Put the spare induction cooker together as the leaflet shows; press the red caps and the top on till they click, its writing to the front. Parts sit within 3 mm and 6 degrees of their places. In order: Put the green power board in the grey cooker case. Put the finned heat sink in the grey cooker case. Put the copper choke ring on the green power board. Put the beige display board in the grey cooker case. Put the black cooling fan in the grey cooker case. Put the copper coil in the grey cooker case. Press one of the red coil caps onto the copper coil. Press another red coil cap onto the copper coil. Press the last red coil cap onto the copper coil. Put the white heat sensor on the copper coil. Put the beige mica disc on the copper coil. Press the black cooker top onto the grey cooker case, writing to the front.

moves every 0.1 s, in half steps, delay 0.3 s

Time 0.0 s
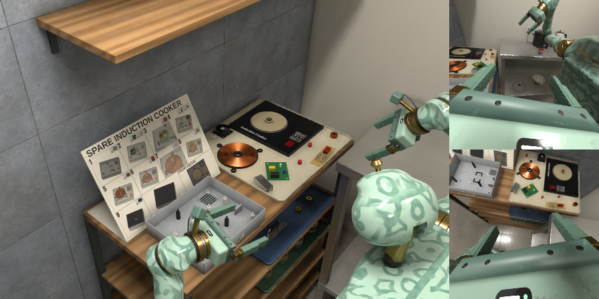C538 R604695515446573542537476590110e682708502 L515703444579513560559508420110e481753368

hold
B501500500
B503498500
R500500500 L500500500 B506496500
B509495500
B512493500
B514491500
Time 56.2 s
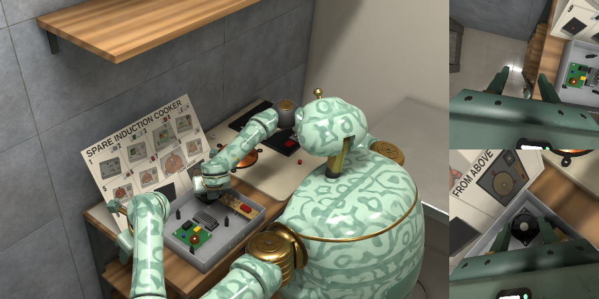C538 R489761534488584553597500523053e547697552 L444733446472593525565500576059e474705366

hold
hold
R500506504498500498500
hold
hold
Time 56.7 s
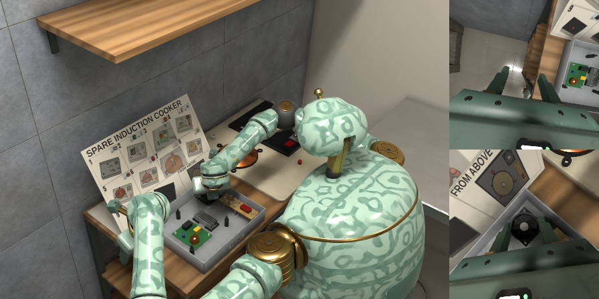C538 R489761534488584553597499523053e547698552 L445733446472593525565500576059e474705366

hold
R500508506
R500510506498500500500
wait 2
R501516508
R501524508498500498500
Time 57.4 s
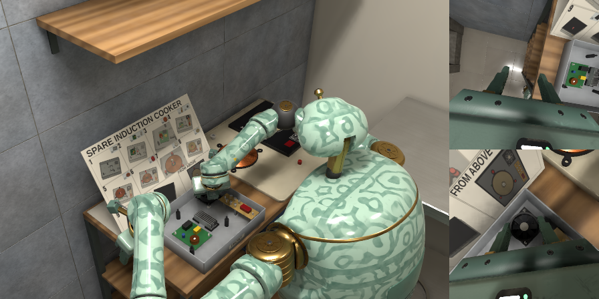C538 R489762534488584553597499523053e547698552 L445733446472593525565500576059e474705366

R501528508
R500518506
R500520506
hold
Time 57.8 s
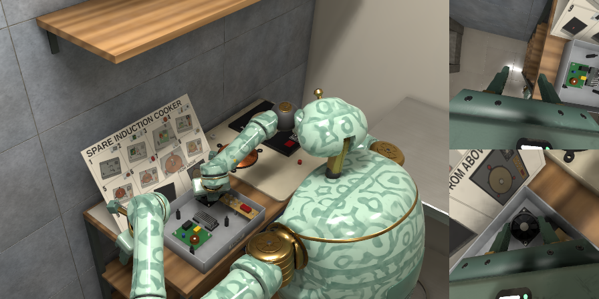C538 R489764534489585551597499523054e547700552 L445733446472593525565500576059e474706366

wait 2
R501512508
R501506508
R501500508
R500494506
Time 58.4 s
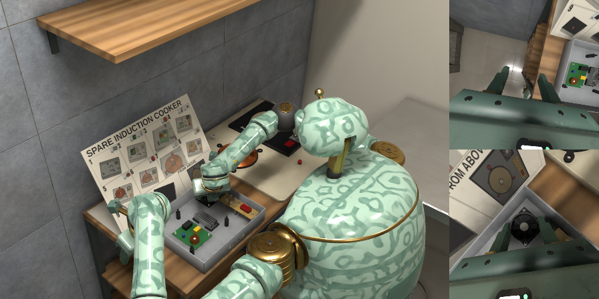C538 R489764534488584552597500523053e547700552 L445733446472593525565500576059e474705366

R500494506
hold
hold
hold
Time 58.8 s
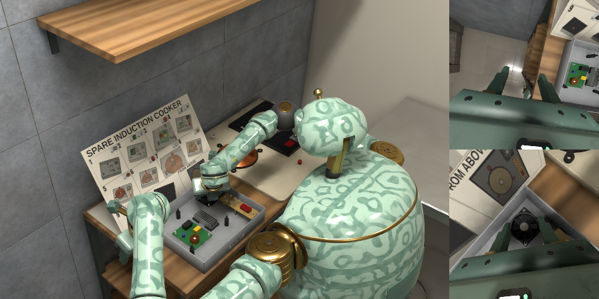C538 R489764534489585551597499523053e548699552 L444733446472593525565500576059e474706366

R500498506
R500498506500500498500
R500498506
hold
hold
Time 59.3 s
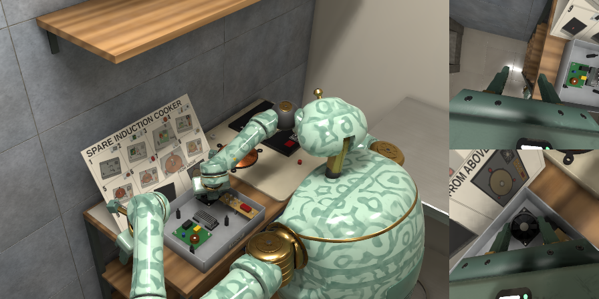C538 R489763535489585551597498523053e548699553 L444733446472593525565500576059e474705366

R500498506
hold
R500500506
R500500506
hold
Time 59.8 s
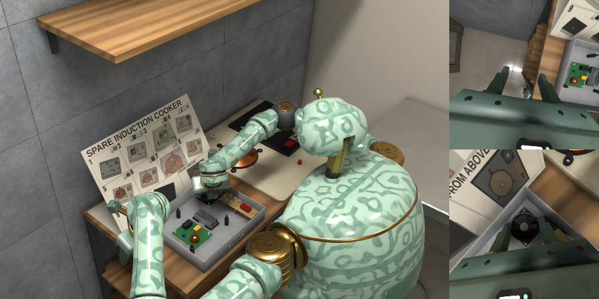C538 R489763535490586551597498523053e548699553 L444733446472593525565500576059e474705366

hold
R500500506
R501500508
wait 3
R500506506504500498500
R501512508
